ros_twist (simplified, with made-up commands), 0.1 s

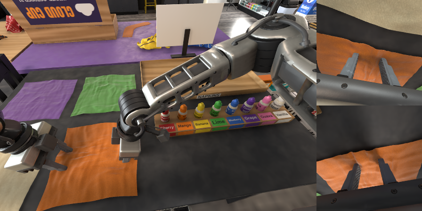R 307 64 15, 0 26 -97, -100 1 0, 39. L 311 249 15, 0 -26 -97, 100 -1 0, 45. Base. Head -8 48. Camera 118 -11 427, 66 -9 -74, -14 -99 0

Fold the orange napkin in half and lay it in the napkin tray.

right_twist: {linear: {x: 0.000, y: 0.000, z: 0.000}, angular: {x: 0.00, y: 0.00, z: 0.00}}
right_gripper: {position: 0.035}
left_twist: {linear: {x: 0.000, y: 0.000, z: 0.000}, angular: {x: 0.00, y: 0.00, z: 0.00}}
left_gripper: {position: 0.040}
cmd_vel: {linear: {x: 0.000, y: 0.000}, angular: {z: 0.00}}
head: {pan: 0.00, tilt: 0.00}
